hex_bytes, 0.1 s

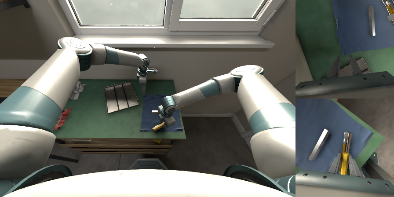R 110 677 284, 0 100 0, 41 0 -91, 30. L -31 600 552, 0 100 0, -4 0 -100, 34. Base. Head 0 52. Camera 692, 0 79 61, 100 0 0

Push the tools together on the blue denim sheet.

800800800800800800D9D800800800800800800BB0800800800800800
